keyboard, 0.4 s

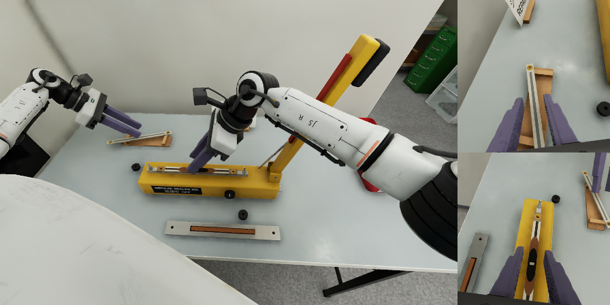R -92 404 327, -56 83 3, 5 -1 100, 35. L -324 462 518, 63 76 16, 24 0 -97, 35. Base. Head 29 48. Camera 522, 0 75 66, 100 0 0

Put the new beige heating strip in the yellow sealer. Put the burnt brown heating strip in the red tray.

R> a1 f23 L> f23
